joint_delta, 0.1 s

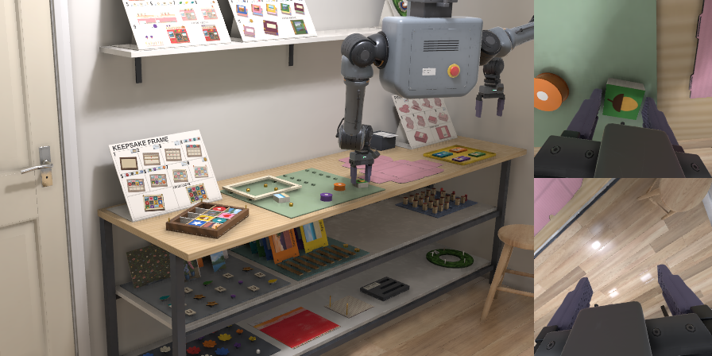R joints -36 106 15 102 -66 9 111, 389 -533 304, 0 0 -100, 0 -100 0, 94. L joints 10 -2 -25 76 -28 -85 60, 425 44 34, 0 0 -100, 13 -99 0, 59. Torso joints 668. Base. Camera -2294 1259 908, 92 -27 -28, -28 -96 1

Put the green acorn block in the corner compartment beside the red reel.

L501500500499500500499458 B500500500
